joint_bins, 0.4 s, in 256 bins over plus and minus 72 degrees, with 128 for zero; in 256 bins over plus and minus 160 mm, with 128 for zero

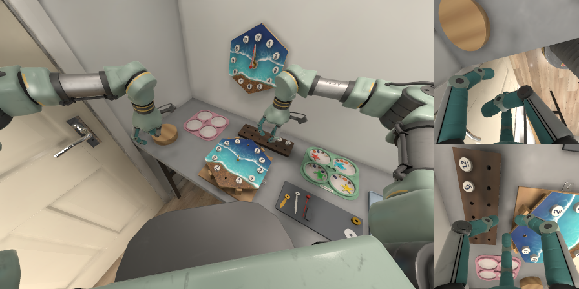R joints 95 51 -98 99 -119 102 81, 507 -301 110, 0 1 -100, -41 91 1, 33, tips 0 -24 146, 21 12 147, -21 12 147. L joints 104 31 -105 102 -122 105 -84, 520 176 151, 10 17 -98, -49 -85 -19, 46, tips 0 -29 102, 28 -16 147, -28 -16 147. Torso joints 380. Base. Camera 104 -13 561, 64 -10 -76, -15 -99 0

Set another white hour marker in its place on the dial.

119 128 125 103 132 116 93 59 128 128 128 128 128 128 128 128 128 128 128 128 128 128 128 128 82 128 128 128 128 128 128 128 128 128 128 128 128 128
